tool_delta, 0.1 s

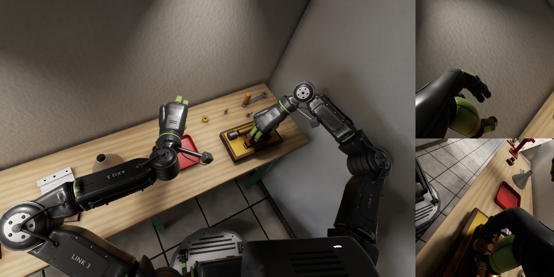R 275 709 413, -2 100 0, -89 -1 -46, 21, tips 14 28 125, 24 64 125, 6 63 125, -10 43 56, -22 42 51. L -24 583 407, 1 76 65, -8 65 -76, 33, tips 15 -23 125, 23 -70 125, 6 -71 125, -10 -40 66, -22 -39 60. Base. Camera 799, 9 87 48, 99 -10 0

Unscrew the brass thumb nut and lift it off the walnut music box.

R501501499499499535503t500497500i499503500m500502500r500500500l501500500 L500500500t500500500i500500500m500500500l500500500 B500500500
